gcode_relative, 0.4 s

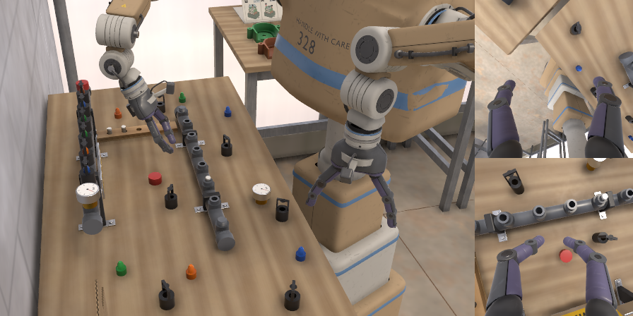R 359 -246 87, -32 34 -88, 61 79 8, 31, tips 0 -24 146, 0 23 147. L 290 276 188, 0 0 -100, 50 -87 0, 126, tips 0 75 146, 0 -74 147. Base. Camera 939 791 840, -50 -66 -56, -80 60 1

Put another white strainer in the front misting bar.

T1 G91 G1 X5.8 Y-110.0 Z0.2 A-8.5 B-10.5 C7.3 S31.1
